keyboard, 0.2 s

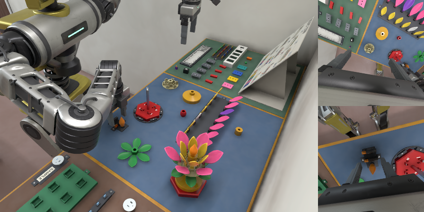R -149 591 603, 0 100 0, 57 0 82, 55. L 119 373 850, 0 100 0, -39 0 -92, 110. Base. Camera 633, 1 66 75, 100 -1 0

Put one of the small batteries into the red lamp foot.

R> f13
